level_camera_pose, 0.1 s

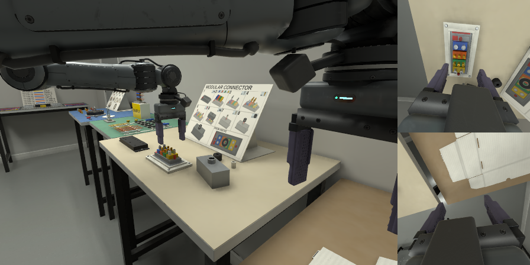R 160 126 204, 0 100 0, 50 0 -86, 94. L -98 190 664, 0 100 0, 85 0 53, 70. Base. Camera 280, 0 25 97, 100 2 0
R540531301500600500550500414094 L475548416500600500585500553070 B500500500

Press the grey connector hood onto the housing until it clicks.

L485548407501600500588499548070
